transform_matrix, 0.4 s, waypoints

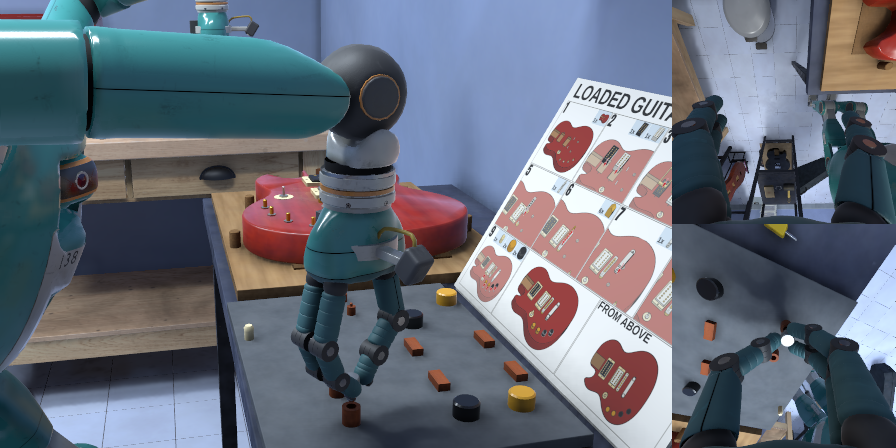R 460 -477 901, -1 -1 -100, -86 -51 2, 6, tips 0 -11 145, 12 11 146, -12 12 146. L 341 417 1026, 1 0 -100, 0 -100 0, 126, tips 0 75 145, 12 -74 147, -12 -74 147. Base. Camera 366 -1059 1209, 13 95 -29, 99 -13 0
right matrix: 0.510 -0.860 -0.014 0.460 -0.860 -0.510 -0.010 -0.477 0.001 0.017 -1.000 0.901; gripper: 0.006; thumb: 0.000 -0.011 0.145; index: 0.012 0.011 0.146; middle: -0.012 0.012 0.146
left matrix: 1.000 0.000 0.005 0.341 0.000 -1.000 0.002 0.417 0.005 -0.002 -1.000 1.026; gripper: 0.126; thumb: 0.000 0.075 0.145; index: 0.012 -0.074 0.147; middle: -0.012 -0.074 0.147
base: 0.000 0.000 0.000

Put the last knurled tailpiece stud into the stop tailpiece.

right matrix: 0.604 -0.797 -0.011 0.472 -0.797 -0.604 -0.011 -0.434 0.002 0.016 -1.000 0.937; gripper: 0.000; thumb: 0.000 -0.004 0.142; index: 0.012 0.006 0.144; middle: -0.012 0.006 0.143
